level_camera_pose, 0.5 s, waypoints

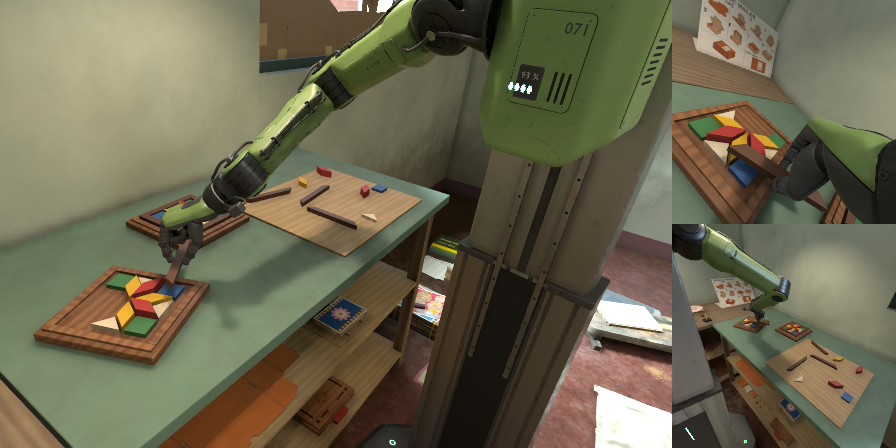R -276 497 741, -15 99 -5, -98 -15 -9, 5, tips 15 33 124, 15 61 126, 7 45 63, -11 42 56. Base. Camera 572, 4 47 88, 100 -9 0
R431624435485599495402485491005t500500500i500500500m500500500r500500500 B500500500

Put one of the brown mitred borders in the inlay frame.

R436625409498600501401498517000t501508498i501493498m500499501
